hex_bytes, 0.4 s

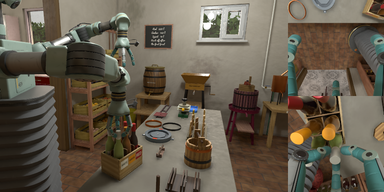R -102 336 769, 0 100 1, 26 1 -97, 23, tips 0 -20 145, 17 10 145, -16 10 145. L -126 62 1159, 0 100 0, 20 0 -98, 142, tips 0 82 147, 71 -41 147, -71 -41 147. Base. Camera 536, 0 22 98, 100 -2 0

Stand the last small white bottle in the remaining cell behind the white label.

7F37F4664800800800A638007328128B986881174A860811800800800800800800000800800800800800800800800800800800800
